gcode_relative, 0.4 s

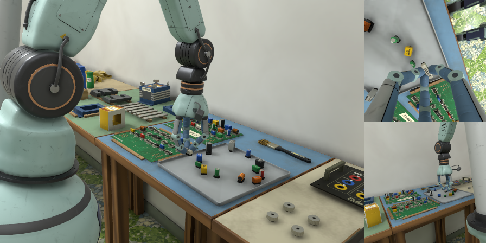R 319 56 68, -3 -1 -100, -67 74 1, 6, tips 0 -10 145, 14 7 147, -7 2 145. Base. Camera -108 -641 411, 48 82 -31, 87 -49 3

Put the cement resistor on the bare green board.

G91 G1 X-4.8 Y97.7 Z0.1 A-0.4 B1.7 C0.5 S0.0
